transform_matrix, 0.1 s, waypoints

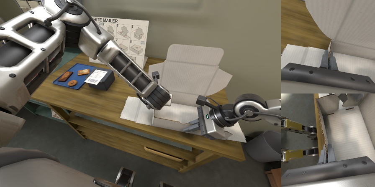R 348 -102 37, -5 50 -86, 100 8 -1, 3. L 458 46 50, 64 5 -77, 7 -100 0, 3. Base. Head 17 48. Camera 112 23 456, 64 19 -74, 29 -96 0
right matrix: -0.060 0.997 -0.047 0.348 0.863 0.076 0.500 -0.102 0.502 -0.010 -0.865 0.037; gripper: 0.003
left matrix: 0.768 0.075 0.637 0.458 0.056 -0.997 0.050 0.046 0.639 -0.003 -0.770 0.050; gripper: 0.003
base: 0.000 0.000 0.000
head: 0.295 0.838

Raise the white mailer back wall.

right matrix: -0.043 0.999 -0.027 0.354 0.864 0.051 0.501 -0.102 0.501 -0.001 -0.865 0.030; gripper: 0.001
left matrix: 0.809 0.050 0.585 0.450 0.042 -0.999 0.026 0.041 0.586 0.003 -0.810 0.036; gripper: 0.005
head: 0.286 0.831
